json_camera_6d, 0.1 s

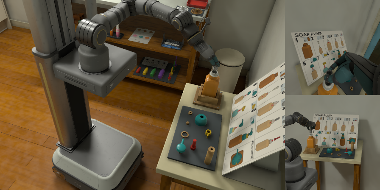R 296 -126 1055, 61 52 60, 15 67 -73, 8, tips 13 23 105, 14 48 106, 6 38 54. Base. Camera 812, 3 -74 -68
{"arm": {"position": [0.296, -0.126, 1.055], "rotation": [0.778, -0.536, -0.329, 0.151, 0.667, -0.730], "gripper": 0.008, "thumb": [0.013, 0.023, 0.105], "index": [0.014, 0.048, 0.106], "middle": [0.006, 0.038, 0.054]}, "base": [0.000, 0.000, 0.000]}

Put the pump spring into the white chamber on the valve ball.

{"arm": {"position": [0.296, -0.123, 1.056], "rotation": [0.783, -0.528, -0.329, 0.150, 0.674, -0.723], "gripper": 0.000, "thumb": [0.014, 0.032, 0.103], "index": [0.015, 0.038, 0.103], "middle": [0.006, 0.038, 0.054]}, "base": [0.000, 0.000, 0.000]}
